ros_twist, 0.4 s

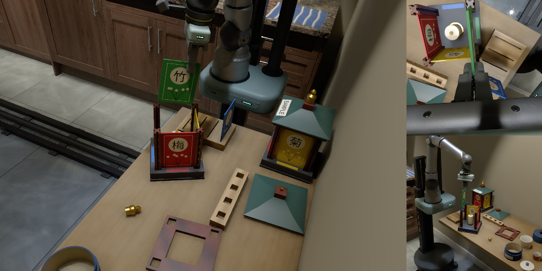R 458 18 291, 5 -9 -99, -85 -53 0, 2. Camera 1120 321 686, -71 -27 -65, -41 91 8

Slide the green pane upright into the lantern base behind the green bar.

twist: {linear: {x: -0.005, y: 0.006, z: -0.025}, angular: {x: 0.00, y: 0.00, z: 0.00}}
gripper: {position: 0.000}
